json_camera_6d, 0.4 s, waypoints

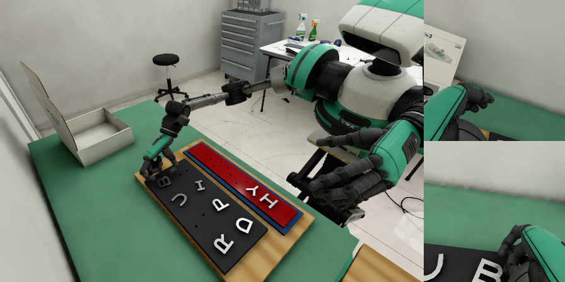R -153 117 700, 22 95 23, -89 29 -36, 29, tips 16 17 107, 16 78 107, 6 43 74, -10 40 66, -22 39 59. L 189 37 383, -74 25 63, 40 -60 70, 96, tips 15 12 123, 21 -106 124, 4 -106 125, -13 -107 122, -28 -104 102. Camera 573, -1 -79 -62
{"right": {"position": [-0.153, 0.117, 0.700], "rotation": [0.406, 0.124, -0.905, -0.888, 0.288, -0.359], "gripper": 0.029, "thumb": [0.016, 0.017, 0.107], "index": [0.016, 0.078, 0.107], "middle": [0.006, 0.043, 0.074], "ring": [-0.010, 0.040, 0.066], "little": [-0.022, 0.039, 0.059]}, "left": {"position": [0.189, 0.037, 0.383], "rotation": [-0.547, -0.763, -0.343, 0.397, -0.598, 0.697], "gripper": 0.096, "thumb": [0.015, 0.012, 0.123], "index": [0.021, -0.106, 0.124], "middle": [0.004, -0.106, 0.125], "ring": [-0.013, -0.107, 0.122], "little": [-0.028, -0.104, 0.102]}}

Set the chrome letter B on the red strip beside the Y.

{"right": {"position": [-0.154, 0.134, 0.706], "rotation": [0.406, 0.124, -0.905, -0.888, 0.286, -0.360], "gripper": 0.029, "thumb": [0.015, 0.016, 0.107], "index": [0.016, 0.077, 0.107], "middle": [0.006, 0.043, 0.074], "ring": [-0.010, 0.040, 0.066], "little": [-0.021, 0.039, 0.059]}, "left": {"position": [0.189, 0.037, 0.383], "rotation": [-0.547, -0.764, -0.343, 0.397, -0.597, 0.697], "gripper": 0.096, "thumb": [0.015, 0.012, 0.123], "index": [0.021, -0.106, 0.124], "middle": [0.004, -0.106, 0.125], "ring": [-0.013, -0.107, 0.122], "little": [-0.028, -0.104, 0.102]}}
